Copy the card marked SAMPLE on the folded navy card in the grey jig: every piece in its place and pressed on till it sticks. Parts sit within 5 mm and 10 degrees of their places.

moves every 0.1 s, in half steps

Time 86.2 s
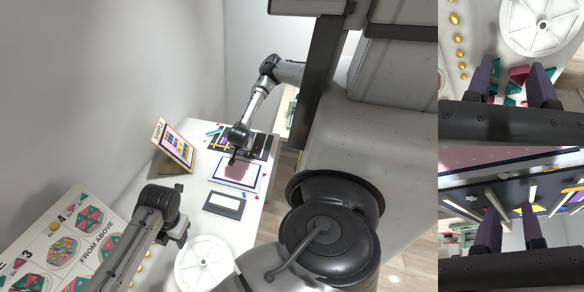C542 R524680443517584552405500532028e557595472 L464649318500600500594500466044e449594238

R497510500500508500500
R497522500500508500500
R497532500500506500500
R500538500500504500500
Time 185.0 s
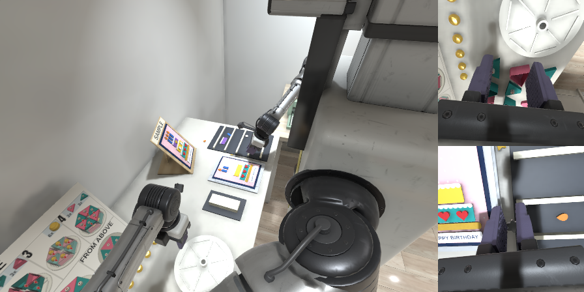C542 R531681437464593509523500597015e602592473 L464649318500600500594500466044e449594238

R425500399500456500500
R422500399500454500500
R433504405498458499500
R450506431500470500500
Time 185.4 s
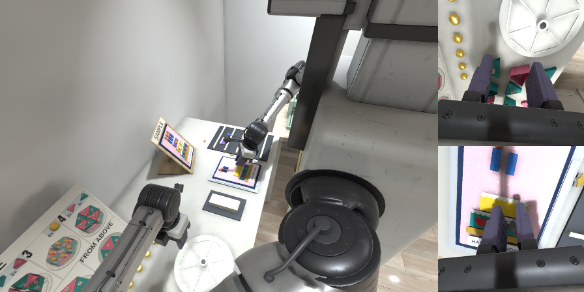C542 R516681417463593497492500600015e585604472 L464649318500600500594500466044e449594238

R468506457500480500500
R487504482
hold
R500500500
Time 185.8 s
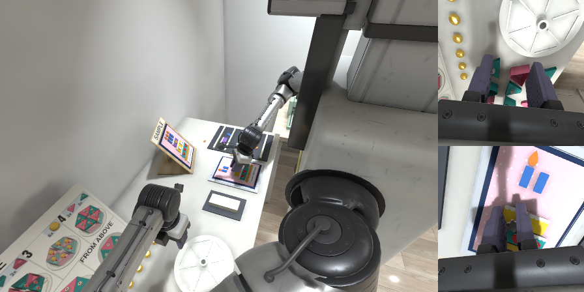C542 R512682411463593494483500599015e579608471 L464649318500600500594500466044e449594238

hold
R500500500
R500504500499500502500
R500510500
R500516500
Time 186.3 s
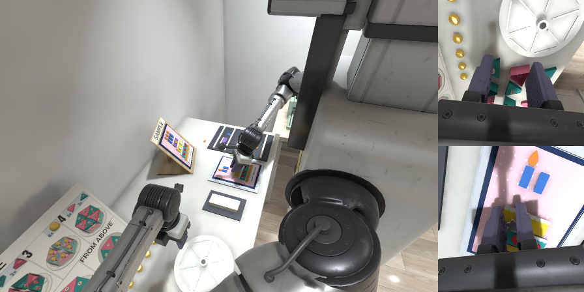C542 R511683411463593494483500599015e579609471 L464649318500600500594500466044e449594238

R501520498
R500522500
R500518500
R500512500
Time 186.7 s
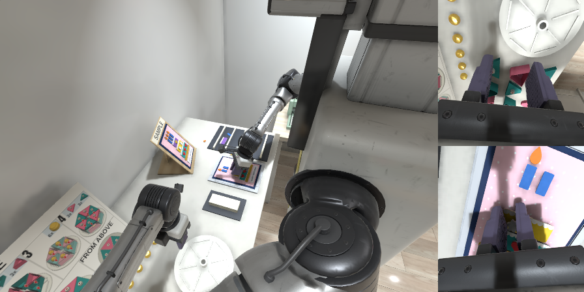C542 R511687411463593494483500599015e579611470 L464649318500600500594500466044e449594238

R500508500
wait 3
R500504500500500500514
R500504500500500500505
hold
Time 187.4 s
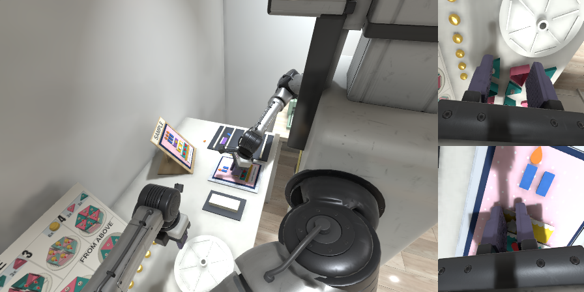C542 R512687411463593494483500599019e579611469 L464649318500600500594500466044e449594238

hold
hold
hold
hold
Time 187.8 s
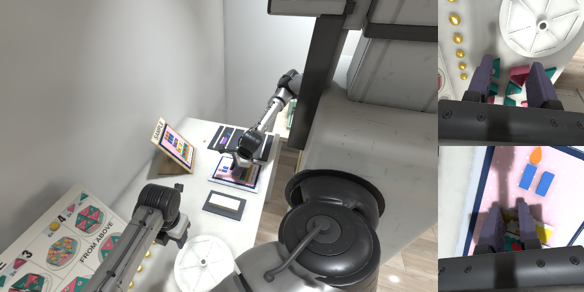C542 R511687411463593494483500599020e579611469 L464649318500600500594500466044e449594238

hold
R501492498
R500482500
R501470508500500497500
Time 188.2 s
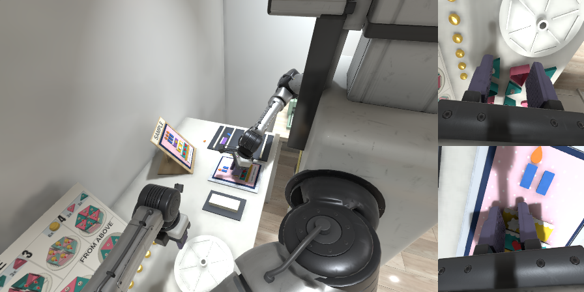C542 R512686411463593494483500599020e579610470 L464649318500600500594500466044e449594238

R507466521499502494505
R516476544500504487500e515456517
R526488567499506479500
R531496592500508472500
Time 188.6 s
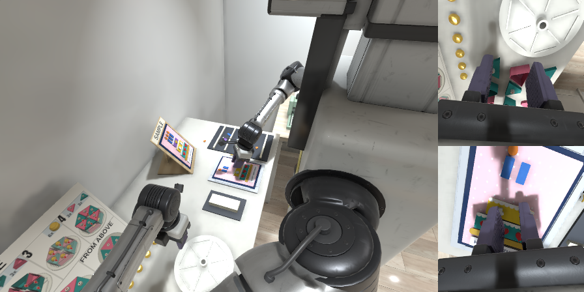C542 R514681419471595494486502599025e582602473 L464649318500600500594500466044e449594238

R538498605500510464500
R542500613502510463500
R542498613502510463500
R543498616502510463500
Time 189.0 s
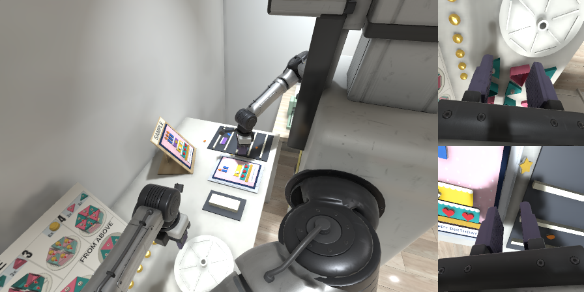C542 R523681441495600496494504600025e588593475 L464649318500600500594500466044e449594238

R541498615502508463500
R542498613503508464500
R541496612504508463500
R537496604505508465500e487492503
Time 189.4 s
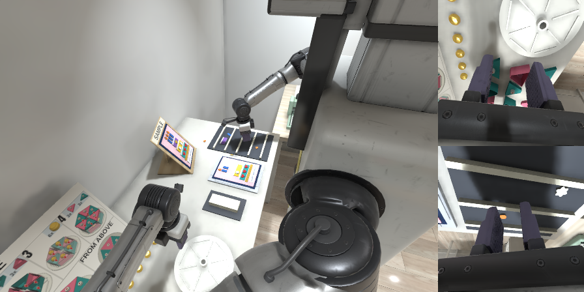C542 R532680465521598497501503600025e590590475 L464649318500600500594500466044e449594238

R533496590504506470500e483498502
R524498566505504478500e486498502
R516500541503502487500
R506500518502502494500
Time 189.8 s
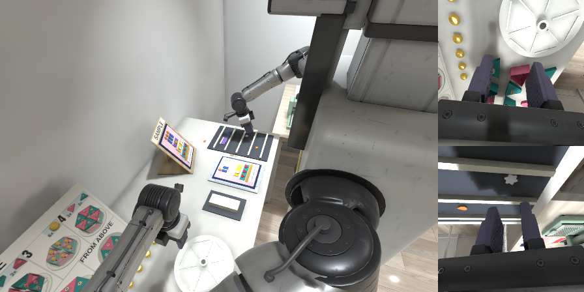C542 R537679479536593498504501600025e587590476 L464649318500600500594500466044e449594238

hold
hold
hold
R502506501
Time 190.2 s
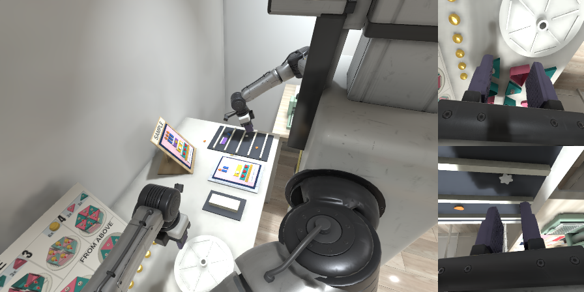C542 R537679480537593498505500600025e587590476 L464649318500600500594500466044e449594238

R503512500
R503524500
R501532498
R503538500
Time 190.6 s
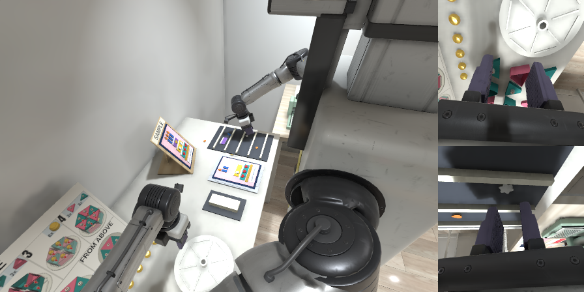C542 R538685480537593498505500600025e586592476 L464649318500600500594500466044e449594238

R500538500
R500528500
R500518500
hold
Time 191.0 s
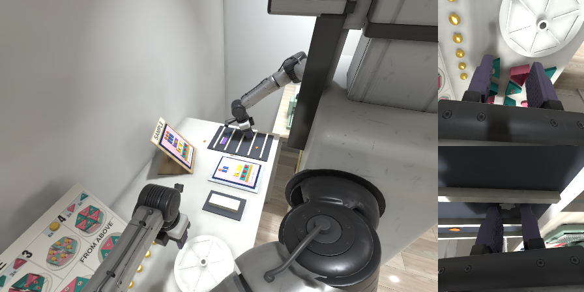C542 R538690480537593498505500600025e583595475 L464649318500600500594500466044e449594238

hold
hold
R500500500501500498475
R500500500
hold
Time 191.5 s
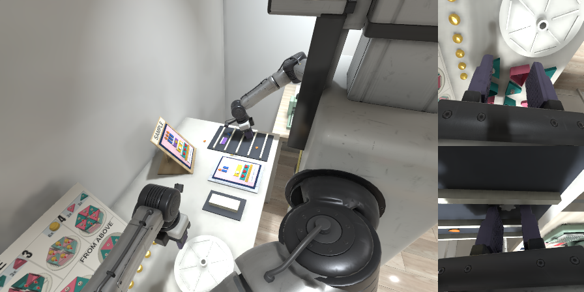C542 R538690480538593498505500600023e583595475 L464649318500600500594500466044e449594238

hold
hold
hold
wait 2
R500488500
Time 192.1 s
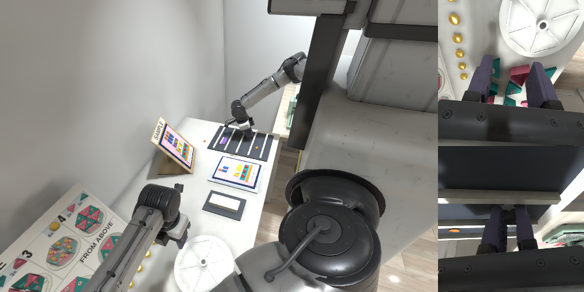C542 R538690480538593498505500600015e583595475 L464649318500600500594500466044e449594238

R500476500
R498462496
R497456487
R492464465500498500500
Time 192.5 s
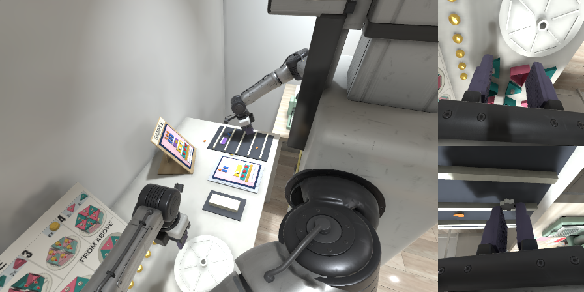C542 R537682478538593499505499600015e586592476 L464649318500600500594500466044e449594238

R484480441500494500500
R476494409500490500500
R471500389498488499500e467514499
R470502378498486499500e456520498
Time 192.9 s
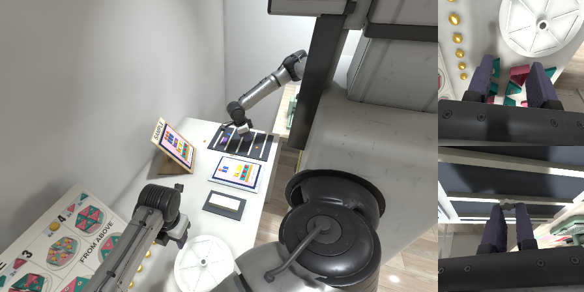C542 R532681459538593501497499600015e583593475 L464649318500600500594500466044e449594238

R470500378500488500500e448526494
R471500377500488500500e443532490
R470500378499488502500e433536485
R471502387498488499500
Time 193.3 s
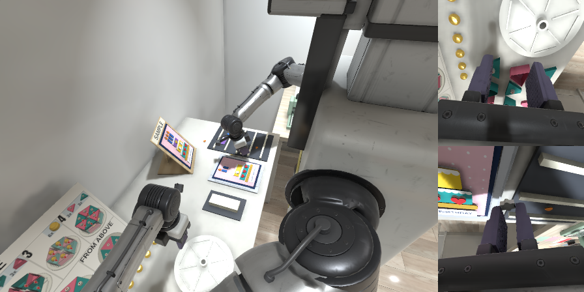C542 R526680434537593505489499599015e571599474 L464649318500600500594500466044e449594238

R475504397498488499500
R480506425
R488506454500496500500
R495504481500498500500
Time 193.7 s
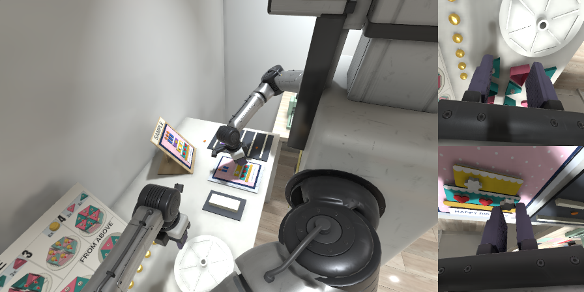C542 R522682421537593507484499599015e560606470 L464649318500600500594500466044e449594238

hold
hold
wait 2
R500504500
R500510500
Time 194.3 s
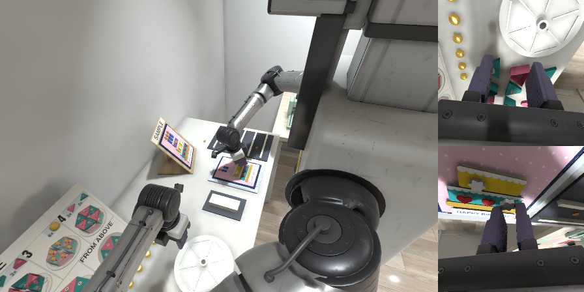C542 R522682420537593507483500599015e559606469 L464649318500600500594500466044e449594238

R500516500
R500522500
R500522500
R500518500
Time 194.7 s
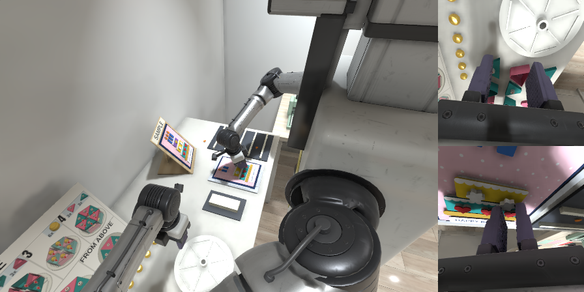C542 R523686420537593506483500599015e559608468 L464649318500600500594500466044e449594238

R500512500
R500508500
R500504500499500502500
hold
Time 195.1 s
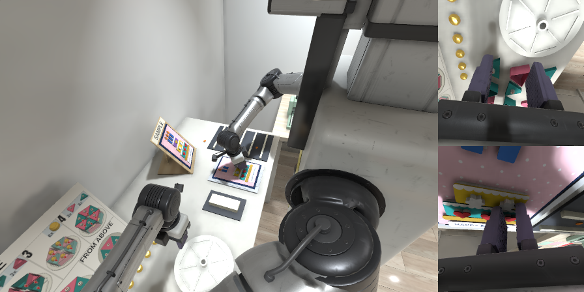C542 R522687420537593506483500599015e559609468 L464649318500600500594500466044e449594238

R500504500500500500500
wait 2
R500504500500500500514
R500504500500500500505
hold
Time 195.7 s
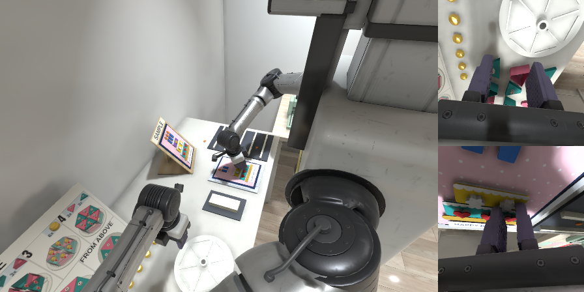C542 R522687420537593506483500599019e559609468 L464649318500600500594500466044e449594238

hold
hold
hold
hold
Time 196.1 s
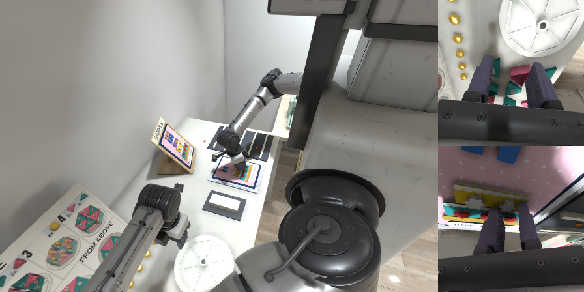C542 R522687420537593506483500599021e559609468 L464649318500600500594500466044e449594238

hold
R501492498
R502480501
R497468513503506503500
R492464529508514506500
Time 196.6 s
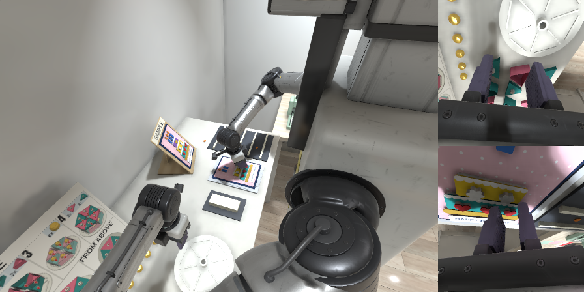C542 R522684421536593506484499599020e560607469 L464649318500600500594500466044e449594238

R485476560513526513500
R478490588519538521500e541466520
R474498612523548529500
R469498624524554534500
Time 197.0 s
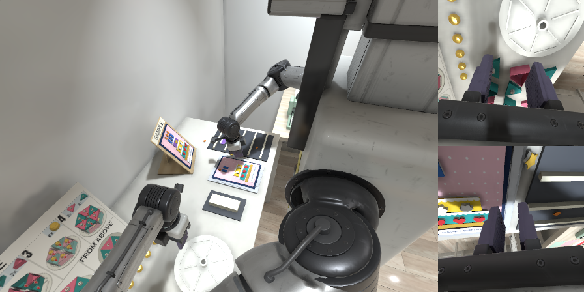C542 R518681437525596510510487599020e568601473 L464649318500600500594500466044e449594238

R470498627521556538500
R468498629520554542500
R466498632518552545500
R467498630515550548500
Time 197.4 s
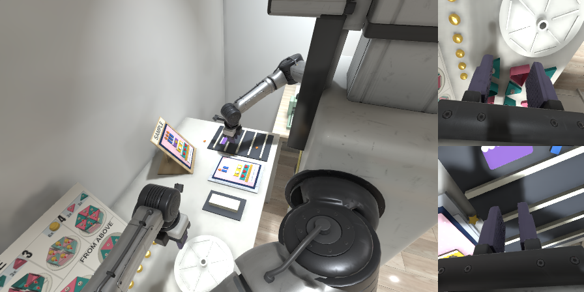C542 R512680464503598518551483584020e580596475 L464649318500600500594500466044e449594238

R469498621512546548500
R472496608511540544500e524488502
R479496581508528535500
R484498552504516524500
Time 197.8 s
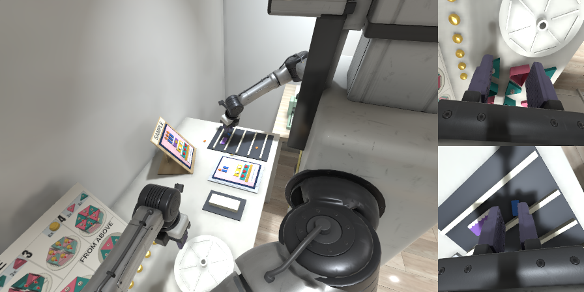C542 R506679486480594528576496565020e585594475 L464649318500600500594500466044e449594238

R492500522501508511500
hold
R500500500
hold
hold
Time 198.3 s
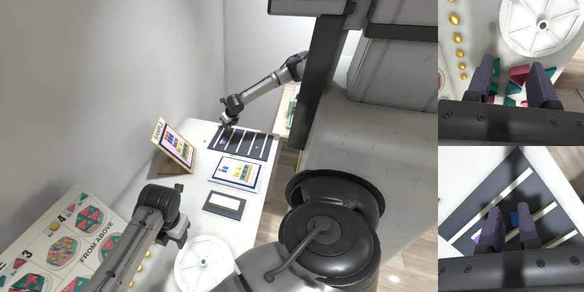C542 R505679489477593529578500563020e586594475 L464649318500600500594500466044e449594238

hold
R500506500
R500512500
R500524500
R500534500
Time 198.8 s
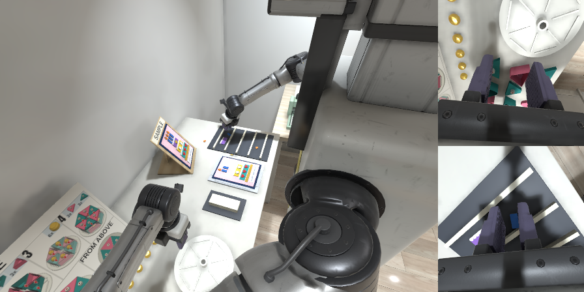C542 R505682489477593529578500563020e585595475 L464649318500600500594500466044e449594238

R500538500
R498536499
R500528500
R500518500
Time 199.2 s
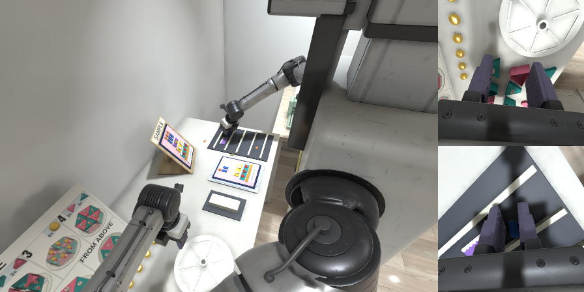C542 R505689489477593529578500563020e583599474 L464649318500600500594500466044e449594238

hold
hold
hold
R500500500502500501480
